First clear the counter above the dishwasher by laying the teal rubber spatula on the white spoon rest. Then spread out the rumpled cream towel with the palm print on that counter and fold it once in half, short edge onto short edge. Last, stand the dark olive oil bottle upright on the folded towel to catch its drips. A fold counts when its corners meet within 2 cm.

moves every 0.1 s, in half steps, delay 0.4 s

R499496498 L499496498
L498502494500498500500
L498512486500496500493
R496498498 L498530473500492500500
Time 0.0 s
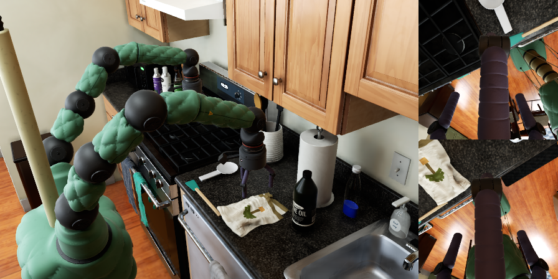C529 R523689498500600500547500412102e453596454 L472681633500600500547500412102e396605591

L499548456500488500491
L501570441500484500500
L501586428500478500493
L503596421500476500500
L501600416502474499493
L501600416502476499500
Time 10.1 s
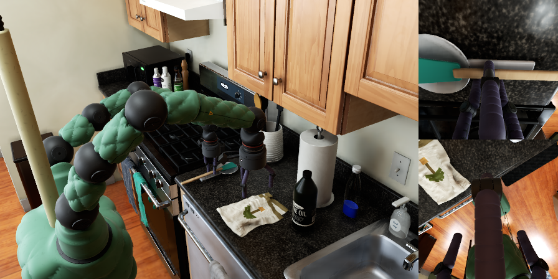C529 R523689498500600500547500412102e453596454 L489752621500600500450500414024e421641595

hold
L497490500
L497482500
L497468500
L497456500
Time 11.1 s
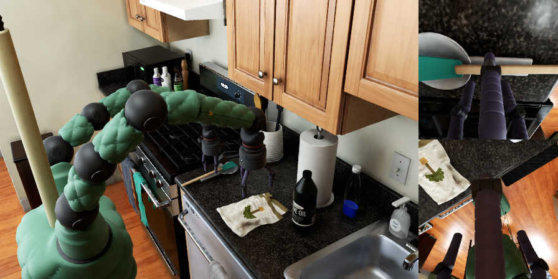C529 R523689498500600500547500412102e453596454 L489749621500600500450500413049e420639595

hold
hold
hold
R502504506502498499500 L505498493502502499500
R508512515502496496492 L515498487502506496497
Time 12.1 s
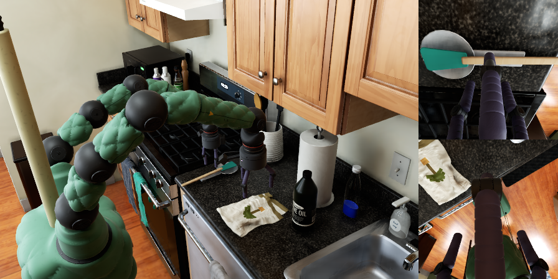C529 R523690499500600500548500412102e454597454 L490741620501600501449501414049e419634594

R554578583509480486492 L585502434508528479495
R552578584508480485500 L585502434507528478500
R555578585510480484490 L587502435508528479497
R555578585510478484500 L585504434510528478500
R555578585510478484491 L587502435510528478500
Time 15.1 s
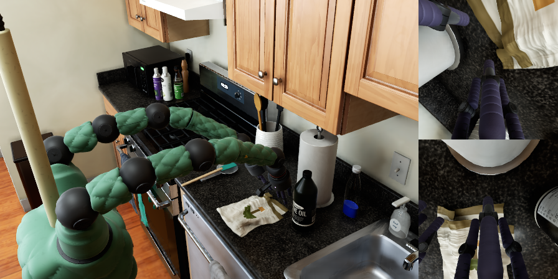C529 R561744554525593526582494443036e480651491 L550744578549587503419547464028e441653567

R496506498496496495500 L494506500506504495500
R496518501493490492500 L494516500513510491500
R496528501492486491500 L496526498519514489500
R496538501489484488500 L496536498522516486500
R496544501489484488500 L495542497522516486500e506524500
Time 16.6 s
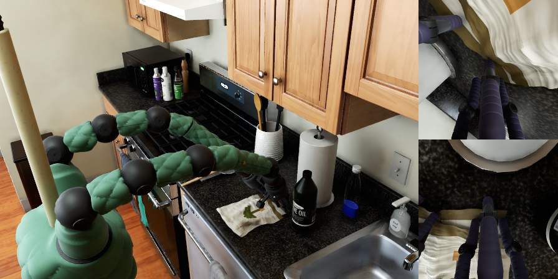C529 R561756555531592522587481455036e480658494 L550755577560579512423561484028e441657567

R494508500500500500490
R494506500
R496504501500500500492 L493508495501500502488
R496504498500500500492
hold
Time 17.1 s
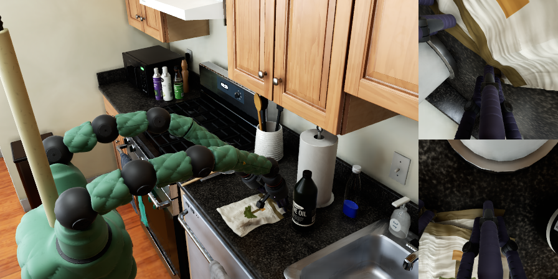C529 R561756555531593521587481455023e480659494 L550756577560579512422561484012e441657567

R496502498 L493504498
hold
R494502500
hold
hold
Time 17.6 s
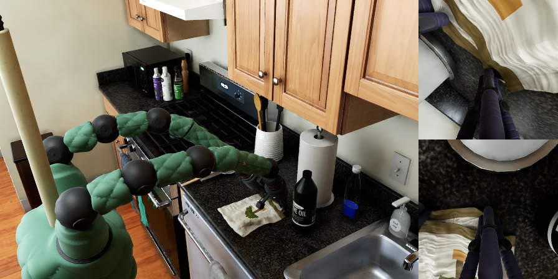C529 R561757555531592521587481455006e480659494 L550757577560579512422561485002e441658567

hold
hold
hold
hold
hold
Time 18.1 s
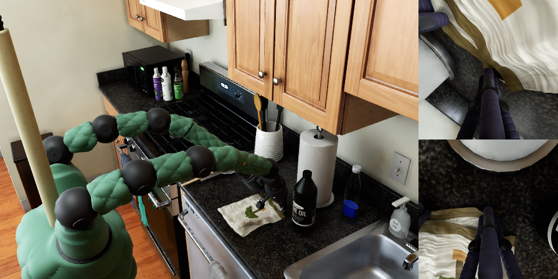C529 R561757555532592521587480455006e480659494 L550757577560579512422561485002e441658567

hold
hold
hold
hold
hold
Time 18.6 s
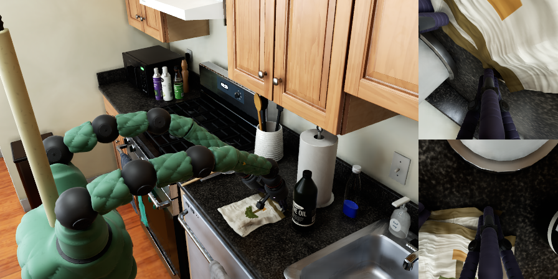C529 R561757555532592521587480455006e480659494 L550757577560579512422561485002e441658567

hold
hold
hold
hold
hold
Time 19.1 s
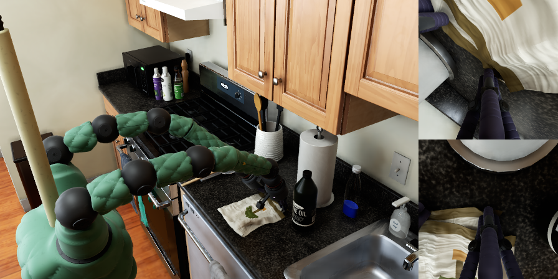C529 R561757555532592521587480455006e480659494 L550757577560579512422561485002e441658567

hold
hold
hold
hold
hold
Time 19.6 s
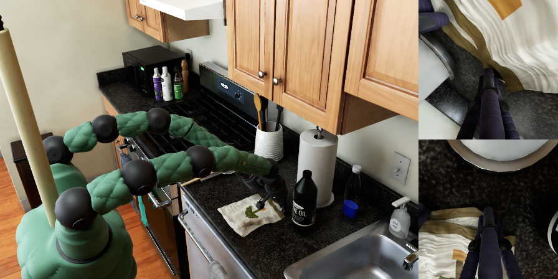C529 R561757555532592521587480455006e480659494 L550757577560579512422561485002e441658567

hold
hold
hold
hold
hold
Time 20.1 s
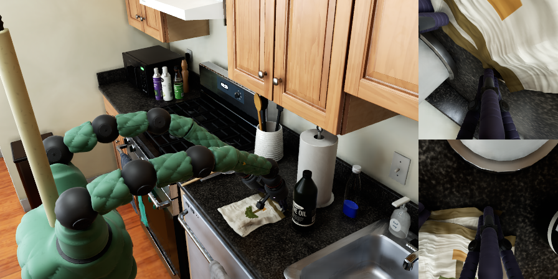C529 R561757555532592521587480455006e480659494 L550757577560579512422561485002e441658567

hold
hold
hold
hold
hold
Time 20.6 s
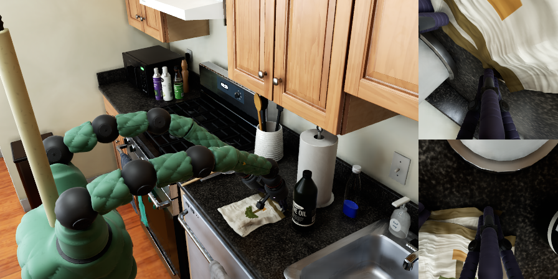C529 R561757555532592521587480455006e480659494 L550757577560579512422561485002e441658567

hold
hold
hold
hold
hold
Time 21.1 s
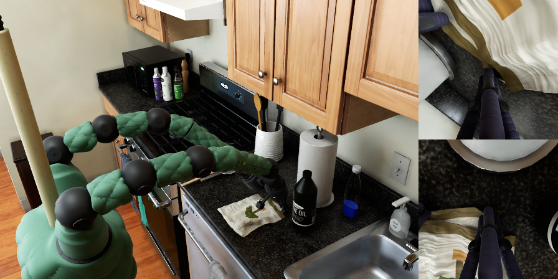C529 R561757555532592521587480455006e480659494 L550757577560579512422561485002e441658567

hold
hold
hold
hold
hold
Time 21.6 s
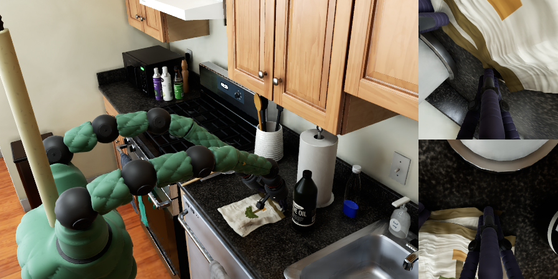C529 R561757555532592521587480455006e480659494 L550757577560579512422561485002e441658567

hold
hold
hold
hold
hold
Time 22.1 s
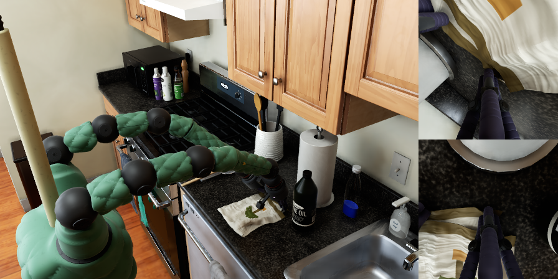C529 R561757555532592521587480455006e480659494 L550757577560579512422561485002e441658567

hold
L493504498498500501539
hold
hold
hold
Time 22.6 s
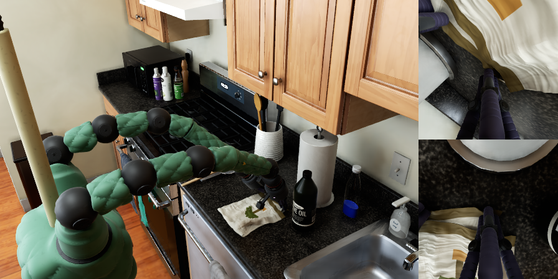C529 R561757555532592521587480455006e480659494 L550757577560579512422561485002e441658567

hold
L490510495
L489516494500500503500
hold
L490512495
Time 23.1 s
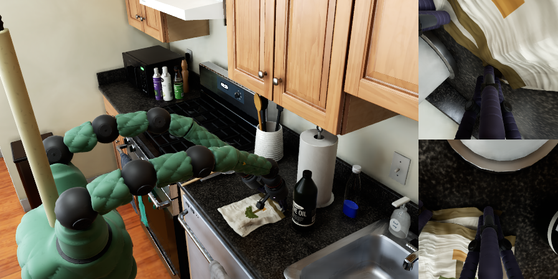C529 R561757555532592521587480455006e480659494 L550756578560579512423562485018e441657567

L490506495
L488498495
L488488495
L488478495
L490468498
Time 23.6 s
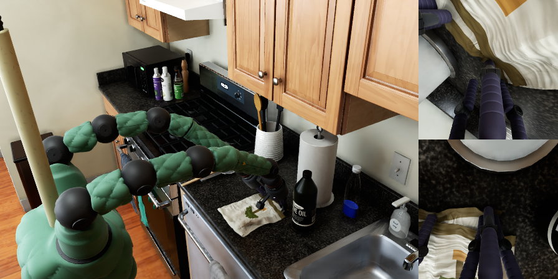C529 R561757555532592521587480455006e480659494 L550756578560579512423562485040e441657567

L492468499
L492472499
hold
L493490498
hold
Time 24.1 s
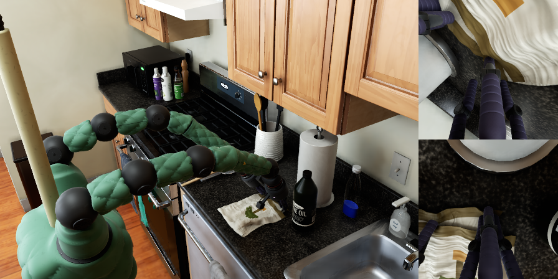C529 R561757555532592521587481455006e480659494 L549753577560579512422561485041e440654567

hold
hold
L500500500500498500500
L504504502500496500503
L507512502500492503500
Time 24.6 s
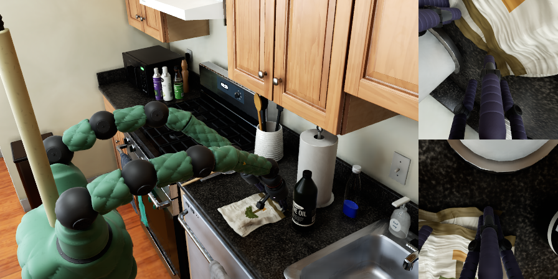C529 R561757555532592521587480455006e480659494 L548750577560579512422561485041e439651567

L510518502500492503504
L508522501500492503500
L507520502500494503500
L501516502
L499514498
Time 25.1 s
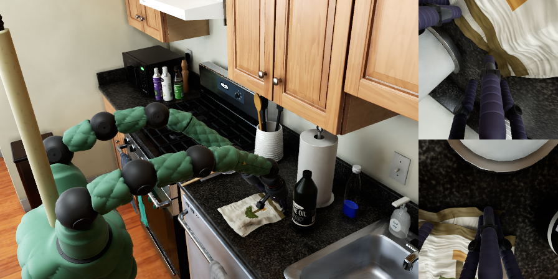C529 R561757555532592521587480455006e480659494 L549751577559580513422560483041e440653567

hold
L496510498500498500487
L495510497
L492512497501498502474
L490514495
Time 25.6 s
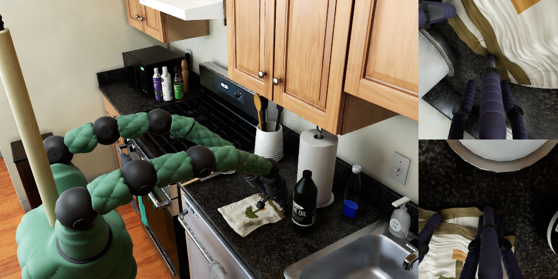C529 R561757554531592522587481455006e480659494 L551755578557581514422559480045e442658565

L490516495500500503460
L489514496500500503461
L489510496
hold
hold
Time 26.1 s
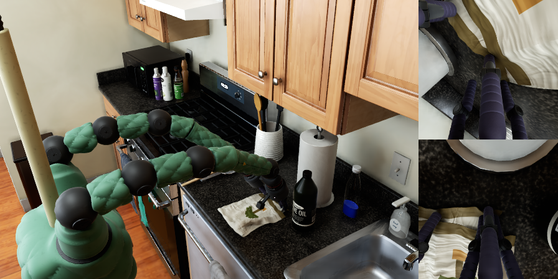C529 R561757554531592522587481455006e480659494 L551755578558580515423560479039e442659565

hold
hold
R492492497500498503500 L489494496498500501500
R488478495500494506500 L486480496493498501500
R482454492499490511500 L481456493487496501500
